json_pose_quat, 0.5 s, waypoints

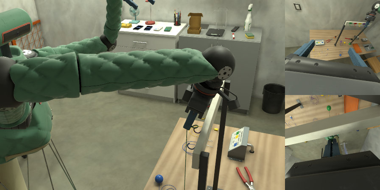R 636 -646 1324, -25 18 -95, -59 -81 1, 3. L 698 66 1517, 48 -73 -48, -83 -55 1, 110. Camera 358 -1274 1817, 20 84 -50, 97 -25 -4
{"right": {"position": [0.636, -0.646, 1.324], "rotation": [0.046, -0.939, 0.307, 0.150], "gripper": 0.003}, "left": {"position": [0.698, 0.066, 1.517], "rotation": [0.244, 0.758, -0.407, 0.447], "gripper": 0.110}}

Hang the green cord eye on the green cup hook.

{"right": {"position": [0.746, -0.484, 1.331], "gripper": 0.000}, "left": {"position": [0.699, 0.065, 1.517], "rotation": [0.244, 0.758, -0.407, 0.448]}}
